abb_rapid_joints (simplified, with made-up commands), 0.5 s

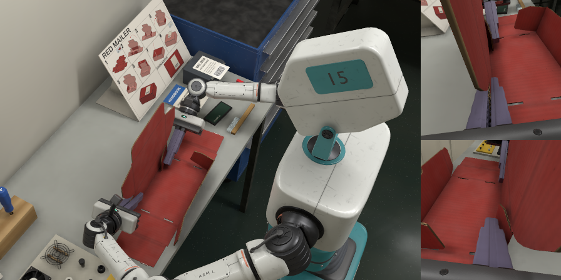R joints 47 29 -49 62 111 -73 94, 530 -61 31, -6 87 -49, 100 7 0, 0. L joints 62 43 -83 68 -38 55 -93, 541 104 36, 6 -87 -50, -100 -7 0, 3. Torso joints 392. Base. Camera -9 868 1477, 25 -58 -78, -89 -46 6
T_ROB_R: MoveAbsJ [47.0,28.8,-49.3,61.5,111.4,-73.2,94.1], v10, fine, tool0;
T_ROB_R: g_MoveTo 0.0;
T_ROB_L: MoveAbsJ [62.3,42.6,-83.3,68.0,-38.4,54.9,-92.7], v10, fine, tool0;
T_ROB_L: g_MoveTo 2.6;
Set_torso [391.8];
Set_base [0.0,0.0,0.0];

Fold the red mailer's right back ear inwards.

T_ROB_R: MoveAbsJ [46.3,39.1,-47.0,70.5,109.5,-79.0,83.6], v200, fine, tool0;
T_ROB_L: MoveAbsJ [61.9,42.3,-83.3,67.4,-38.3,55.0,-93.2], v10, fine, tool0;
T_ROB_L: g_MoveTo 0.3;
